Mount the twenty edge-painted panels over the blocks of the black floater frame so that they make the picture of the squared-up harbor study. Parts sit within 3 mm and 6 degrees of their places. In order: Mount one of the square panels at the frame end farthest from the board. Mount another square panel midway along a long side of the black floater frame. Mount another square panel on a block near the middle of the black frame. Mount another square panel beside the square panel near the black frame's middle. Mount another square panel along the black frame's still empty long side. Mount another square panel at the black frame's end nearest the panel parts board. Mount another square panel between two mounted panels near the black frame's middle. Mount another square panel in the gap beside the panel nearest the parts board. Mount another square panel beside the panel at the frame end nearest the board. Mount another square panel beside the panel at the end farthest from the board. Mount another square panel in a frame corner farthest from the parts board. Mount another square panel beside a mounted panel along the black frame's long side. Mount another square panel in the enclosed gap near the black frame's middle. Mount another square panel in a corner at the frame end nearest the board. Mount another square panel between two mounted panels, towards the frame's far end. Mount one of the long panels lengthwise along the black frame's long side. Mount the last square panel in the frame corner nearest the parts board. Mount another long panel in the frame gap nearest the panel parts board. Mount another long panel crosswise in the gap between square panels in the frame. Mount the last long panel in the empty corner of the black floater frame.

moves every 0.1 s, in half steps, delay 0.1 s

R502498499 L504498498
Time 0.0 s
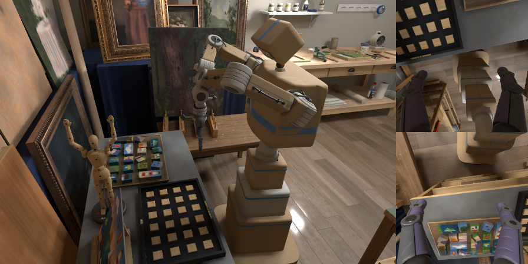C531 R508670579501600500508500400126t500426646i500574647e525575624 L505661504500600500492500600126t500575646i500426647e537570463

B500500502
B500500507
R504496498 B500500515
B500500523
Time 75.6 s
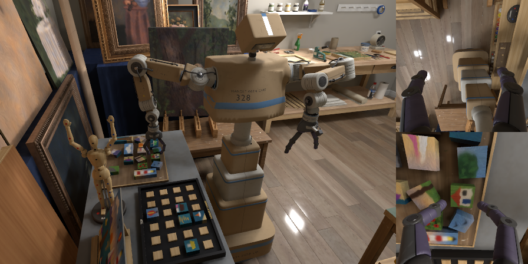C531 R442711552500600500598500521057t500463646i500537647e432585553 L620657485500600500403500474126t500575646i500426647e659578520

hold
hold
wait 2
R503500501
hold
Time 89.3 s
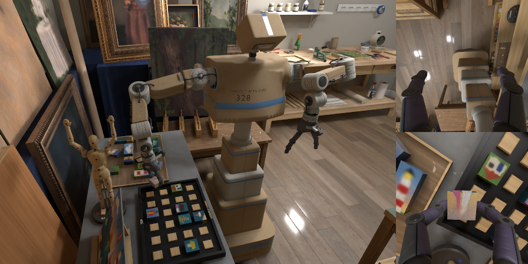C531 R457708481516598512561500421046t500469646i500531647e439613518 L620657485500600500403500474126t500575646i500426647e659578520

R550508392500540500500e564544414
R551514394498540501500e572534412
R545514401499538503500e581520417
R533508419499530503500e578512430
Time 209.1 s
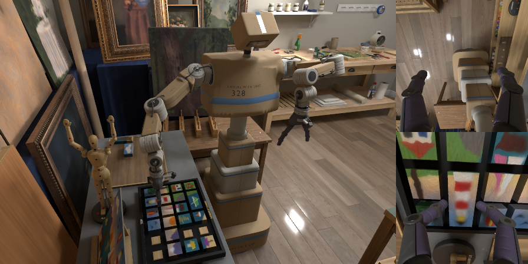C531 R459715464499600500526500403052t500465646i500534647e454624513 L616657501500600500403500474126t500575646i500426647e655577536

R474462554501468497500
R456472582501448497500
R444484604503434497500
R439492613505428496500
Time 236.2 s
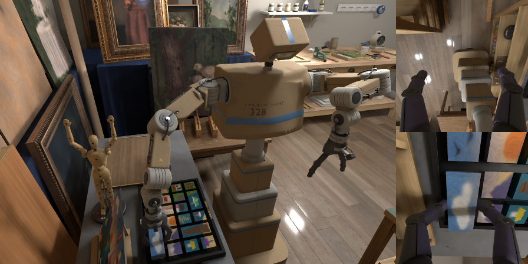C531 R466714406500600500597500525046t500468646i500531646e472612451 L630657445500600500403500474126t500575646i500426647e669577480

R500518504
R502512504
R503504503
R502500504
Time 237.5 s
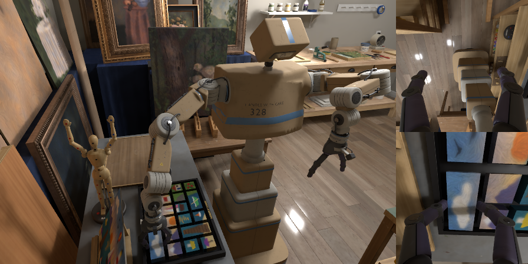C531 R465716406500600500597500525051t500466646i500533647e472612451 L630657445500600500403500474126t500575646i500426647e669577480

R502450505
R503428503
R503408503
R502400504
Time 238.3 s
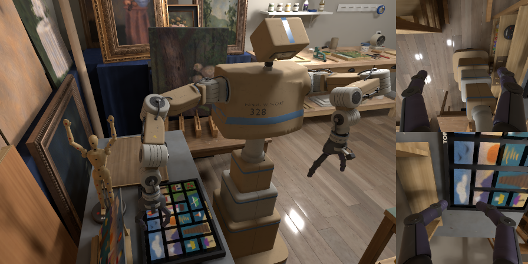C531 R465689406500600500597500525053t500465646i500534647e465597456 L630657445500600500403500474126t500575646i500426647e669577480

hold
hold
hold
R522490510t500494500i500506500
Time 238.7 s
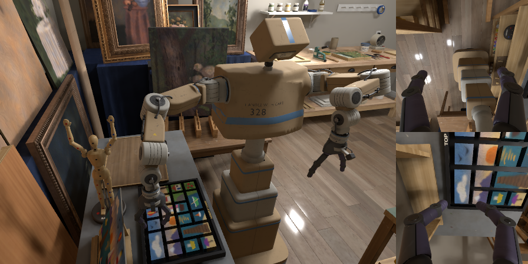C531 R465688406500600501597500525053t500465646i500534647e465597456 L630657445500600500403500474126t500575646i500426647e669577480

R543484513t500483500i500518500
R561478518t500483500i500518500
R572476522
R579476524
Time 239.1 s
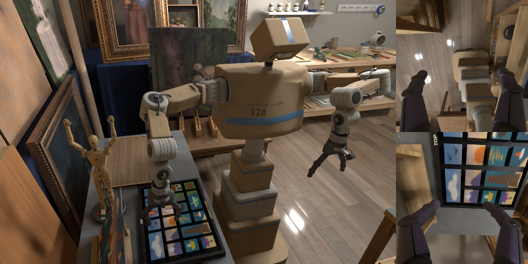C531 R477685409499600500597501525087t500448646i500551647e464596457 L631657445500600500403500474126t500575646i500426647e669577480

R579476524e513484490
R566478519e515480489
R551482516
R529490511
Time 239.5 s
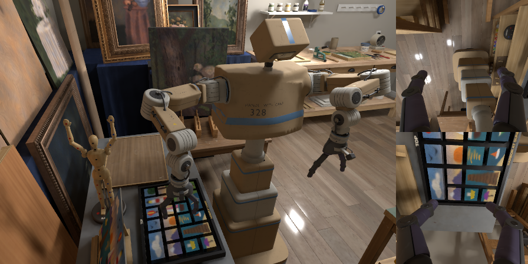C531 R491681413499600500597501525090t500447646i500553647e466593456 L631657445500600500403500474126t500575646i500426647e669578480

R511494506
hold
hold
hold
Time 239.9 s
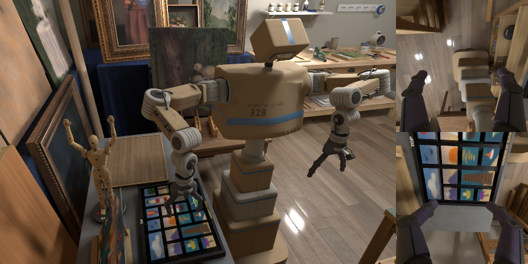C531 R492681413500600501597500525090t500447646i500553647e466592455 L630657445500600500403500474126t500575646i500426647e669578480

hold
hold
hold
hold
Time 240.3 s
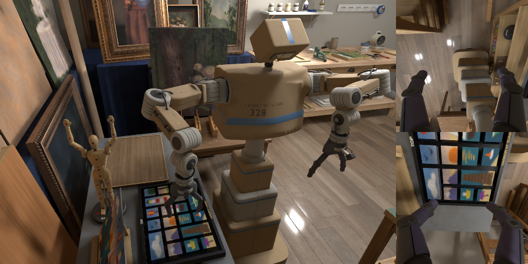C531 R492681413500600501597500525090t500447646i500553647e466592455 L630657445500600500403500474126t500575646i500426647e669578480

hold
hold
hold
hold
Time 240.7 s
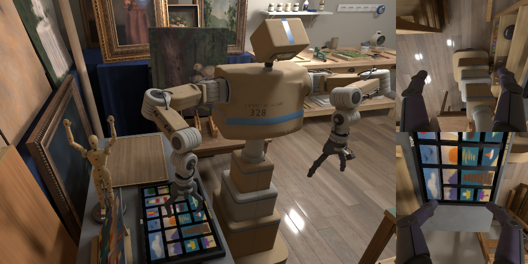C531 R492681413500600501597500525090t500447646i500553647e466592455 L630657445500600500403500474126t500575646i500426647e669578480

done
